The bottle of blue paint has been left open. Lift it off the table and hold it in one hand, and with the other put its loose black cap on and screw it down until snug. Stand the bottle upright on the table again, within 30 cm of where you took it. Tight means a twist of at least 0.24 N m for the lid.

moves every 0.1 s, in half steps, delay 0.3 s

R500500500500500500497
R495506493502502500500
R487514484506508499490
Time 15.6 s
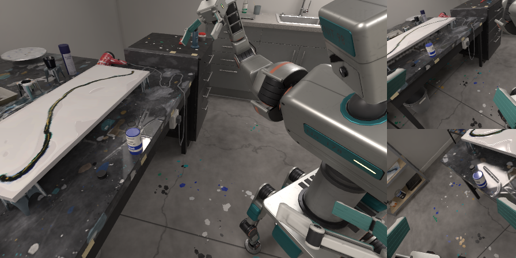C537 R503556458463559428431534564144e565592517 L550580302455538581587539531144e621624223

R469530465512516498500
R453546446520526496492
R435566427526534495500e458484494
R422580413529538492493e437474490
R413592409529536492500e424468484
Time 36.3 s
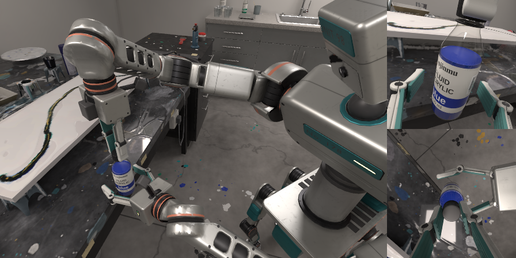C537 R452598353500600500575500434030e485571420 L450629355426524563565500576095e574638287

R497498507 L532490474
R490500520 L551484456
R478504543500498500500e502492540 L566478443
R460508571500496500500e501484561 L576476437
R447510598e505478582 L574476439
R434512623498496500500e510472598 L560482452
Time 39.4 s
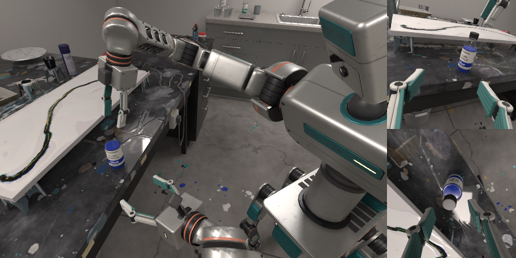C537 R442595392470595495576520438060e495569465 L468623339426524563565500576095e586645269

hold
hold
R500500500
hold
L500500500
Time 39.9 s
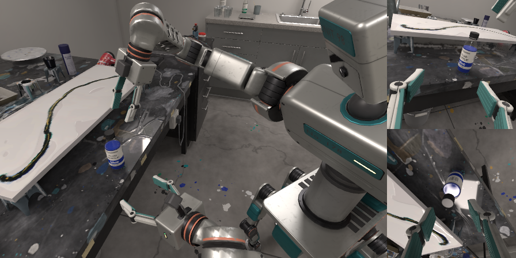C537 R446592393463593493574525437060e496570468 L468623339426524563565500576095e586645269

hold
hold
hold
hold
hold
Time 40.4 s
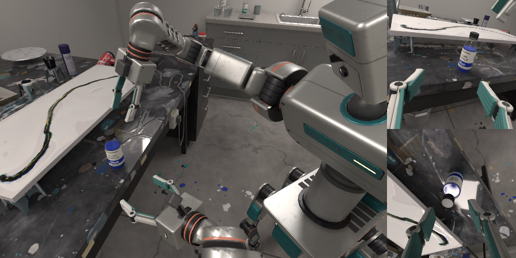C537 R446592393463593493574525437060e496570468 L468623339426524563565500576095e586645269

hold
hold
hold
hold
hold
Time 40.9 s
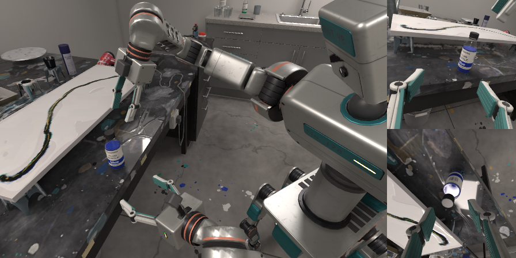C537 R446592393463593493574525437060e496570468 L468623339426524563565500576095e586645269

done
